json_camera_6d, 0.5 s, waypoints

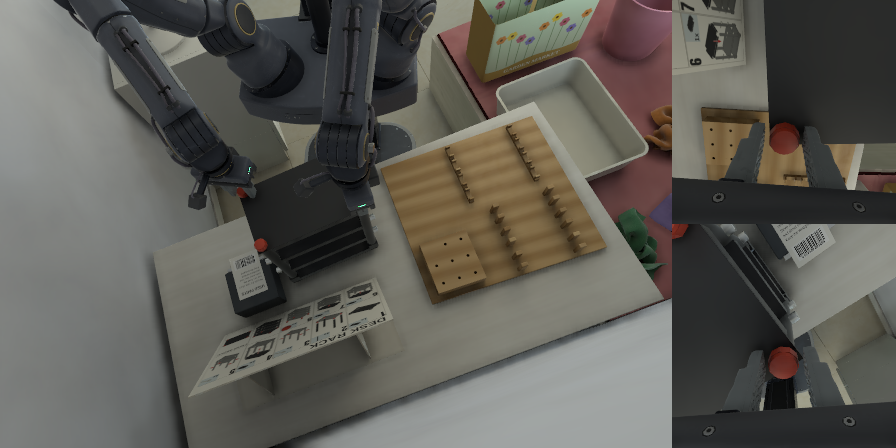R -201 -71 919, 17 34 93, -97 -10 21, 33. L 47 -46 864, 17 34 93, -26 -89 37, 33. Base. Camera 1092, -17 -34 -93
{"right": {"position": [-0.201, -0.071, 0.919], "rotation": [-0.163, 0.936, -0.311, -0.973, -0.100, 0.210], "gripper": 0.033}, "left": {"position": [0.047, -0.046, 0.864], "rotation": [-0.950, 0.307, 0.060, -0.264, -0.890, 0.372], "gripper": 0.033}, "base": [0.000, 0.000, 0.000]}

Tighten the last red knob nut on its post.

{"right": {"position": [-0.201, -0.070, 0.919], "rotation": [0.276, 0.884, -0.377, -0.946, 0.319, 0.055], "gripper": 0.017}, "left": {"position": [0.047, -0.046, 0.865], "rotation": [-0.742, 0.662, -0.110, -0.650, -0.669, 0.360], "gripper": 0.017}, "base": [0.000, 0.000, 0.000]}
